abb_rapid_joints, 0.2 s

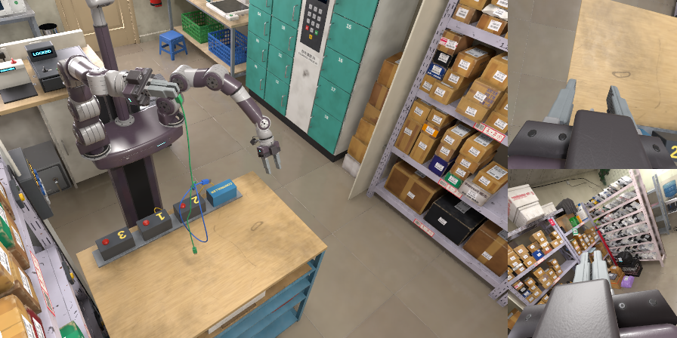R joints -1 20 -19 79 85 33 -61, 598 -62 861, 83 55 11, 55 -77 -32, 7. L joints 31 31 32 73 42 25 -70, 559 414 257, 49 -4 -87, -6 -100 1, 50. Torso joints 872. Base. Camera 1327 -432 1358, -52 49 -70, 65 76 5
T_ROB_R: MoveAbsJ [-0.6,20.1,-19.5,78.6,85.0,32.7,-61.1], vmax, fine, tool0;
T_ROB_R: g_MoveTo 6.8;
T_ROB_L: MoveAbsJ [31.1,31.0,32.0,72.9,42.1,25.3,-70.0], vmax, fine, tool0;
T_ROB_L: g_MoveTo 49.8;
Set_torso [872.4];
Set_base [0.0,0.0,0.0];

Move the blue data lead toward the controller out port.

T_ROB_R: MoveAbsJ [-0.5,20.1,-19.5,78.6,85.1,32.8,-61.2], vmax, fine, tool0;
T_ROB_R: g_MoveTo 0.0;
T_ROB_L: MoveAbsJ [28.8,30.7,30.8,74.8,37.7,23.4,-65.8], vmax, fine, tool0;
T_ROB_L: g_MoveTo 63.8;
Set_base [0.1,0.0,0.0];
